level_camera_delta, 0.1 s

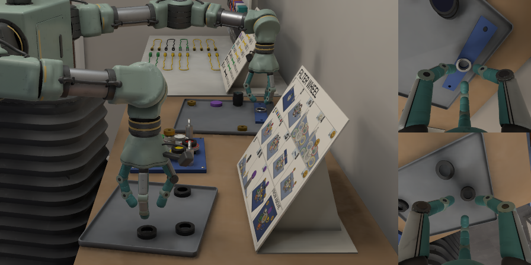R -99 507 1013, -1 100 0, -87 0 -50, 45, tips 0 -31 147, 27 16 146, -26 16 146. L 209 515 1795, 0 100 0, 56 0 83, 37, tips 0 27 147, 23 -13 146, -22 -13 146. Base. Camera 573, 0 33 94, 100 -1 0

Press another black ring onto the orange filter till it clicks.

R500505488499500500499i500500500m500500500 L500500500500500500501t500500500i500500500m500500500 B500500500
